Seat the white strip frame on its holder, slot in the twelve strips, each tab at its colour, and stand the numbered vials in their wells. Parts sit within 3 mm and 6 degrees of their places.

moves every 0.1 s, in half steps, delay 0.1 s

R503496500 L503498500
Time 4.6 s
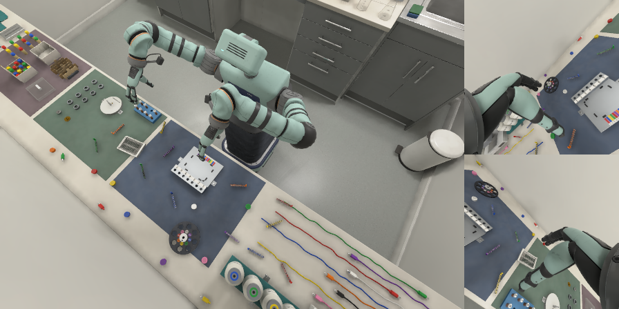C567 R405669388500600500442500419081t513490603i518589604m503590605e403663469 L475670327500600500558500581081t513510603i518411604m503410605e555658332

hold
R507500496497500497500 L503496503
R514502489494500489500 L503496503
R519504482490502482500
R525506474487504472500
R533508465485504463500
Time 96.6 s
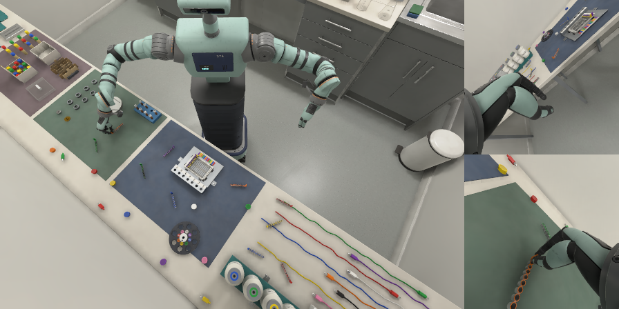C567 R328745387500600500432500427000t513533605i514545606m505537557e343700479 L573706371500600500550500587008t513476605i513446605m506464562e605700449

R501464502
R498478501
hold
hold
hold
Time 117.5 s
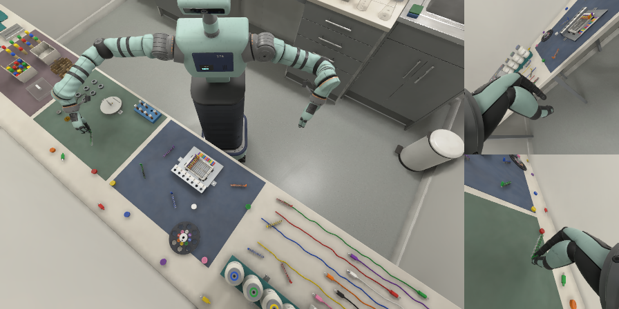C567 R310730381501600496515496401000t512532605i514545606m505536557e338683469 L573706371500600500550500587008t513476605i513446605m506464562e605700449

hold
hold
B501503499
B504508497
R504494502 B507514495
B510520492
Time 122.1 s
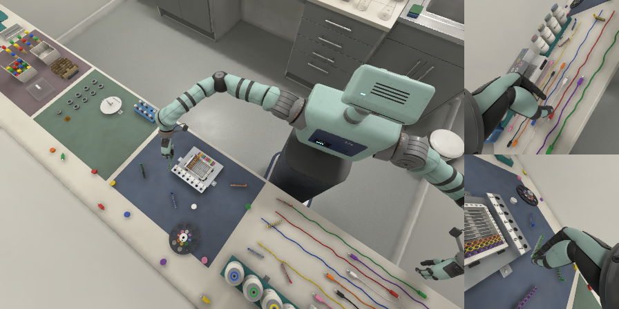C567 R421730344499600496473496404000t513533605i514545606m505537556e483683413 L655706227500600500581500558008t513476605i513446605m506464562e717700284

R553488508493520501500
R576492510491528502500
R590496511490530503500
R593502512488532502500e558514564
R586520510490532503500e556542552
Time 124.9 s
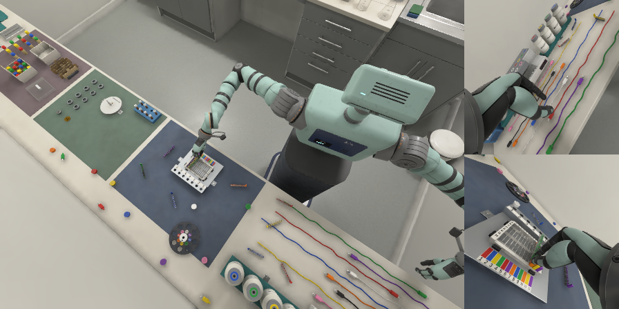C567 R452740347487598483435479427000t513533605i514545606m505537556e506695437 L655706227500600500581500558008t513476605i513446605m506464562e717700284

R500512503495500504500
R503512503497500503500
R501510504
R498506507498500501500
R501504507502500499500
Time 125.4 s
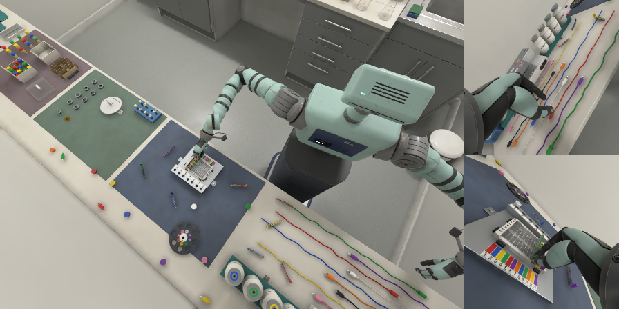C567 R452744347485597479436474427000t513533605i514545606m505537556e509700438 L655706227500600500581500558008t513476605i513446605m506464562e717700284

R504500505505500496500
R503496500509500492500
R499496498515500490500
R497496497518500488500
R496496495521500485500
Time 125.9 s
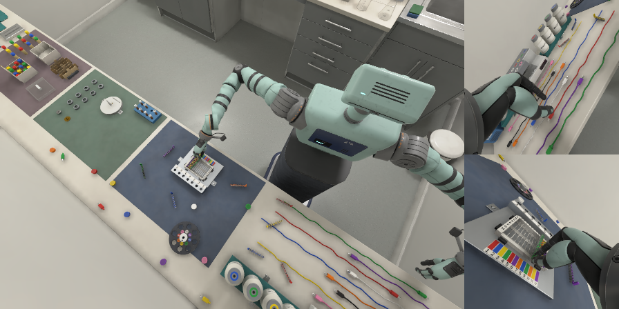C567 R453745348490598486435483426000t513533605i514545606m505537556e505696437 L655706227500600500581500558008t513476605i513446605m506464562e717700284

R495496494520500486500
R495496494517500489500
R499496496509500492500
R500496500
hold
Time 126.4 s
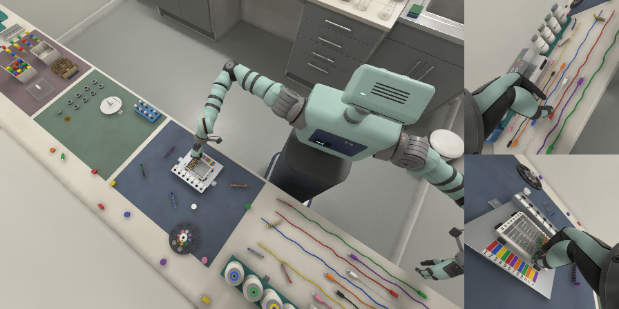C567 R452745347501600502434502425000t513533605i514545606m505537556e495685430 L655706227500600500581500558008t513476605i513446605m506464562e717700284

R503496503500500500500t500508497
R501498502
Ri501493498
R501496502t501504499i501497499
Rt501500500i500499500
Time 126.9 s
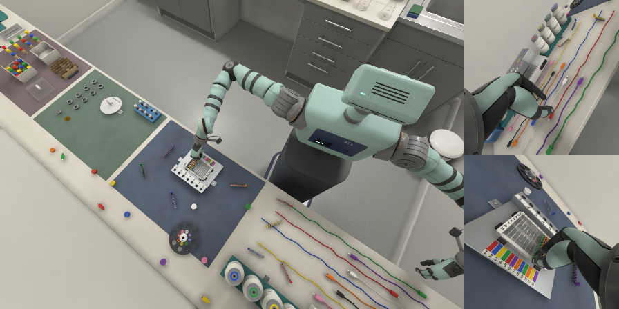C567 R452745347502600502434502425000t512533605i514545606m505537556e495685430 L655706227500600500581500558008t513476605i513446605m506464562e717700284

R501496502t501499500i500501500
Rt500498500i500501500
Rt500498500i500502499
Rt500497500i499505500
Rt500493500i498512499m500500503
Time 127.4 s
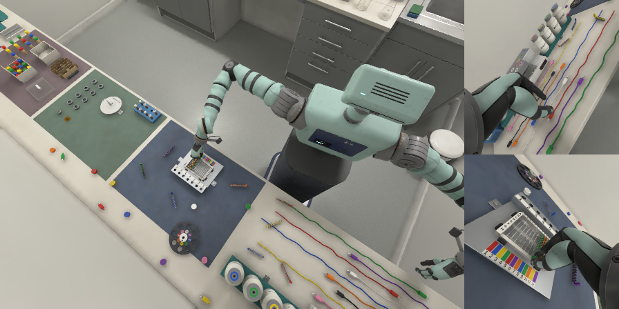C567 R452744347502600502434502425000t513529605i514545606m505537556e495685430 L655706227500600500581500558008t513476605i513446605m506464562e717700284

Rt500494499m500499504
Rt500497499i499507498m500500505
Ri500502500m500500502
R500496503t500501500m500500502e507526502
Re518576500
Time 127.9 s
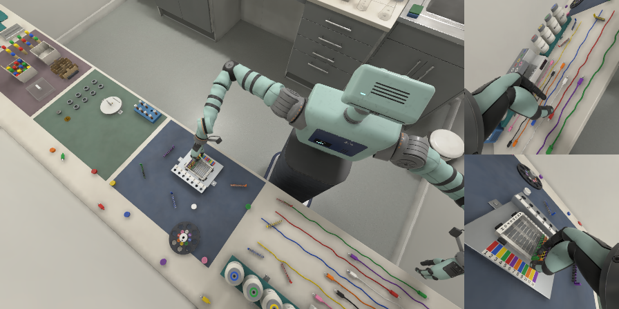C567 R452744347502600502434502425009t513524604i513555605m505537561e495685430 L655706227500600500581500558008t513476605i513446605m506464562e717700284

Re529610494
Rm500500501e533620480
Re533618465
Re534614451
Re535610435
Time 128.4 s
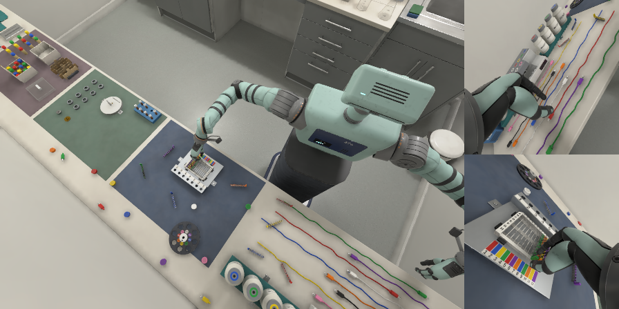C567 R452744347502600501434502425008t513525604i513554606m506537562e503712426 L655706227500600500581500558008t513476605i513446605m506464562e717700284

Re534598422
R501488502e518554449
R501472502498500504500e498506491
R503448503497496503500e477474513
R503422500498492501500e458452519
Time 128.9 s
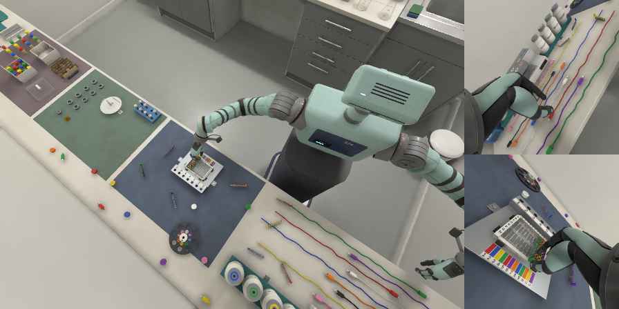C567 R452740347500600500435500424008t513525604i513554606m506537562e509731413 L655706227500600500581500558008t513476605i513446605m506464562e717700284

R505404496500488500500e446434516
R508396491500486500500e443424513
R516396479500484500500e444422505
R526402468499484498500
R539422453499486498500
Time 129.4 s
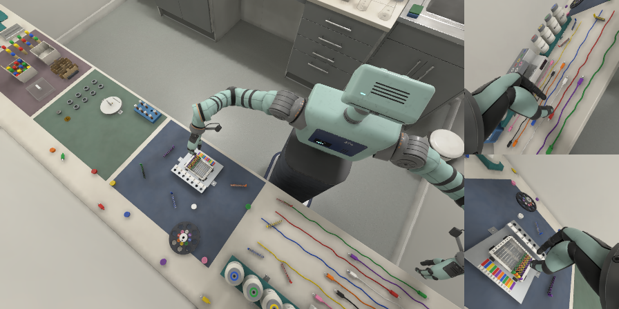C567 R454714343500600500445500416008t513525604i513554606m506537562e495713417 L655706227500600500581500558008t513476605i513446605m506464562e717700284

R550446435500486500500
R558468423500484500500
R563488419497484500500e466468456
R566496417497484500500e466470450
R565498415499484498500e464458441
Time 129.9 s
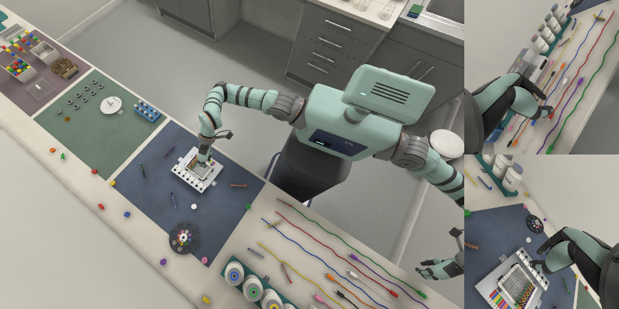C567 R469704323500600501457501409008t513525604i513554606m506537562e483696410 L655706227500600500581500558008t513476605i513446605m506464562e717700284

R564498414497486500500
R566498414497486500500
R565498415497484500500e473458421
R563498417496484498500e477492410
R565498415496484498500e483518395
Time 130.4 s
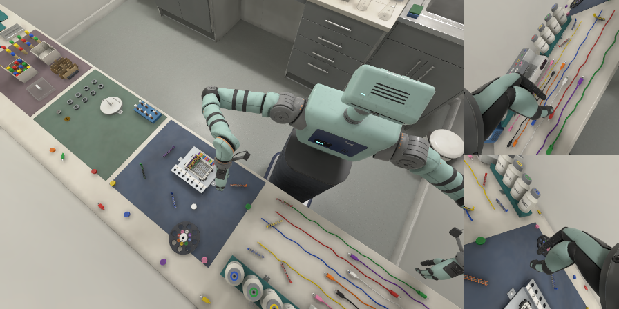C567 R487704299499600501470501404008t513525604i513554606m506537562e474681392 L655706227500600500581500558008t513476605i513446605m506464562e717700284

R565498412497484500500e491532380
R567496411499482498500e502534377
R569496411499482498500e513532380
R569496414497484500500e522526386
R569498414497484500500e530524389
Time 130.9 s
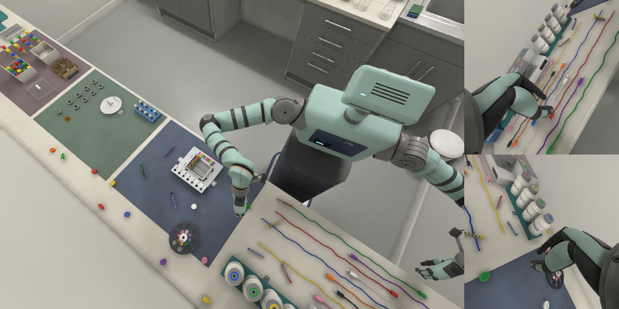C567 R504704275500600501485501401008t513525604i513554606m506537562e472687360 L655706227500600500581500558008t513476605i513446605m506464562e717700284

R568498413497484500500e539522393
R568498413497484500500
R569498414497484500500
R569496414496482501500
R569498414496482501500
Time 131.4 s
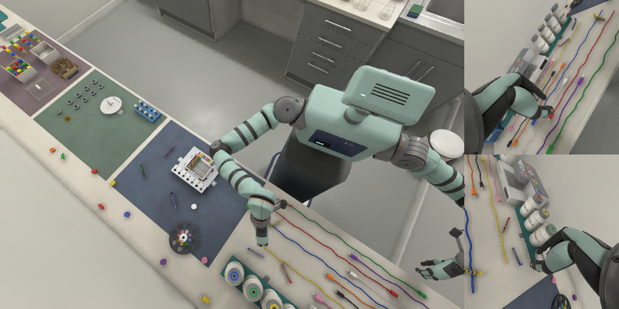C567 R521704251500600501499501400008t513525604i513554606m506537562e482690332 L655706227500600500581500558008t513476605i513446605m506464562e717700284

R568498415497484500500
R568498415497484500500
R569498414498484501500
R568506415497484503500
R566518420496484501500
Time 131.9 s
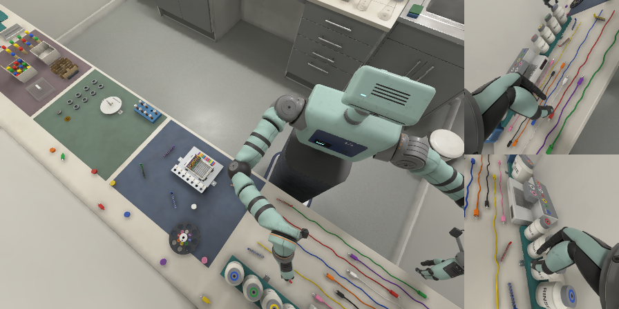C567 R539704226500600502514502401008t513525604i513554606m506537562e501688311 L655706227500600500581500558008t513476605i513446605m506464562e717700284

R556542433497484500500
R545570447497484500500
R530590465496484501500
R519598479496484501500
R514588491497486500500
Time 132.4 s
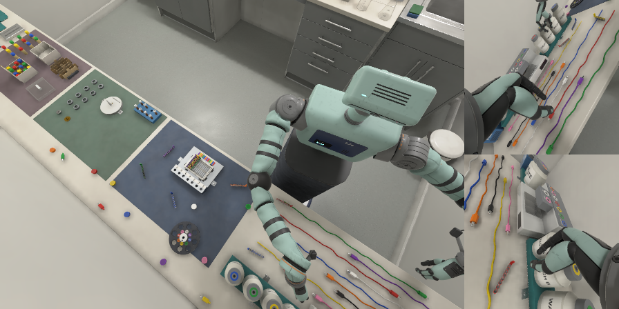C567 R550722211500600501528501404008t513525604i513554606m506537562e519691301 L655706227500600500581500558008t513476605i513446605m506464562e717700284

R507570499498488501500
R503542503
R503516503
hold
hold
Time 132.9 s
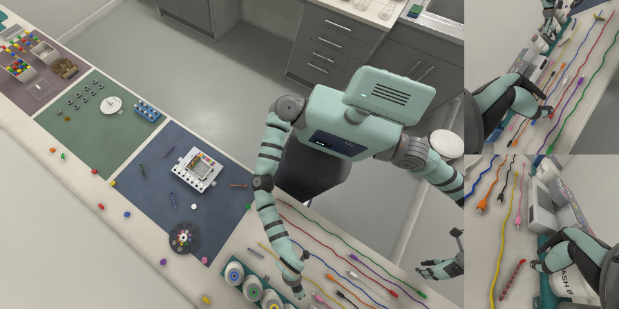C567 R552735209500600501534501406008t513525604i513554606m506537562e523698301 L655706227500600500581500558008t513476605i513446605m506464562e717700284

hold
hold
R498496504
hold
hold
R499496506
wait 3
R501504502
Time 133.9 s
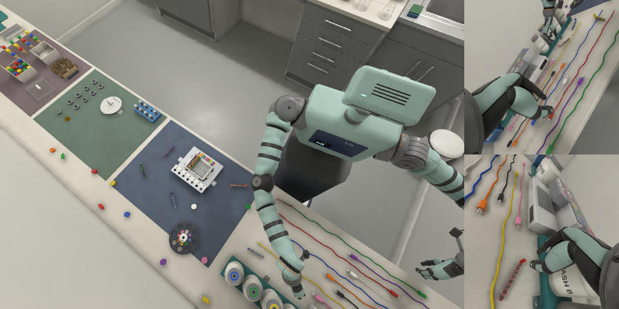C567 R552735210500600500534500406008t513525604i513554606m506537562e523698302 L655706227500600500581500558008t513476605i513446605m506464562e717700284

R504516499
R504534499500498500500
R503548500
R500544503
R498530504
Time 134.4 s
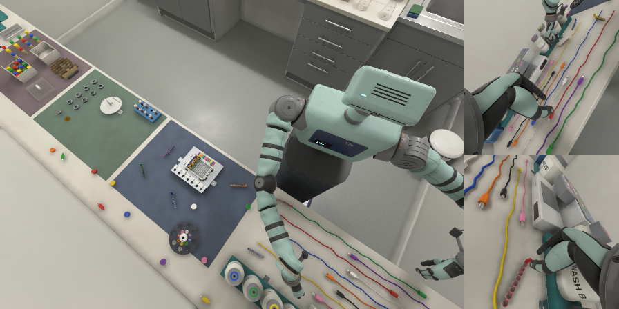C567 R552743209500600501535501406008t513525604i513554606m506537562e526700301 L655706227500600500581500558008t513476605i513446605m506464562e717700284

R500514503
R500504503
hold
hold
hold
Rt500505500i500494500
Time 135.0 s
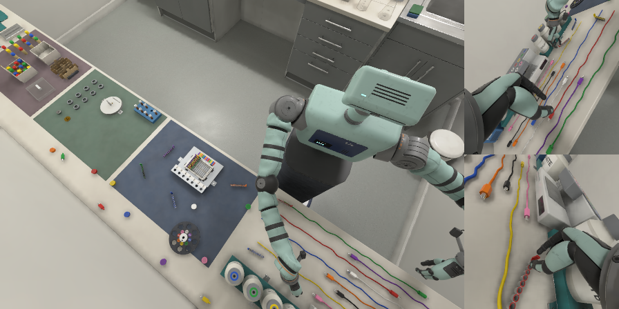C567 R552748209500600501535501406008t513525604i513554606m506537562e528702301 L655706227500600500581500558008t513476605i513446605m506464562e717700284

hold
Rt500505500i501493500
Rt500505500i501493500
Rt500504500i501493499
Rt500505500
